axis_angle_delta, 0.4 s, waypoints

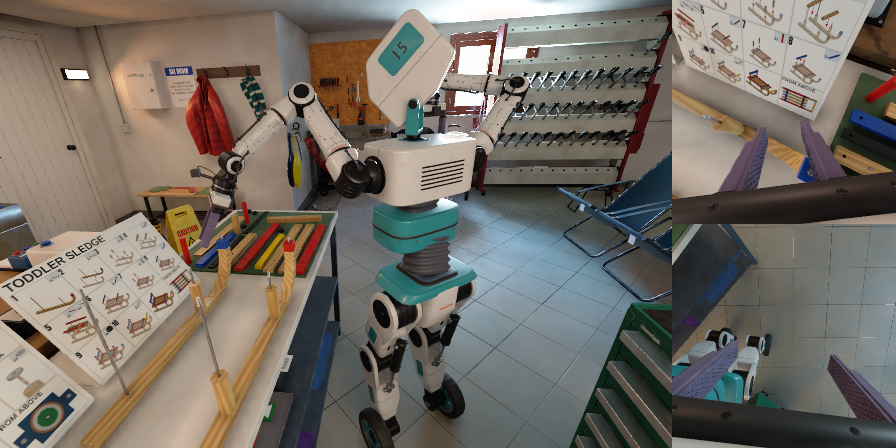R 320 -300 366, 0 0 -100, 0 -100 0, 128. L 256 664 189, 3 47 -88, 100 -5 0, 48. Base. Camera -707 680 602, 82 -41 -40, -46 -89 -4

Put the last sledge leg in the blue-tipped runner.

right position: 0.1 0.1 0.0
left position: 11.7 -4.0 -1.2; rotation: 0.12 -0.04 -0.99 26.2
base: 0.0 0.0 0.0
